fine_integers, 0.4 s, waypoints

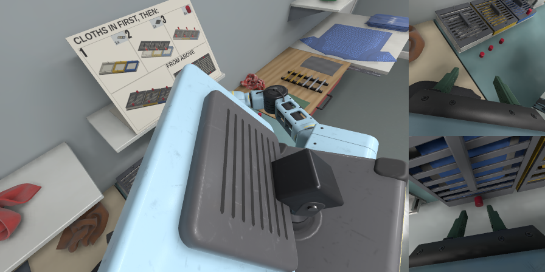R 693 -365 92, 65 -11 -75, 15 99 -2, 45. L 425 213 154, 40 -53 -75, -79 -61 1, 79. Base. Camera 130 160 821, 44 -48 -76, -80 -59 -9
69252,-36527,9178,1722,24153,-887,4518,42536,21340,15410,24036,-11736,9018,7939,0,0,0

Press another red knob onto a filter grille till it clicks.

63662,-40157,10555,1628,24061,-726,4518,42543,21329,15427,23995,-11861,9021,7939,-84,-27,-1
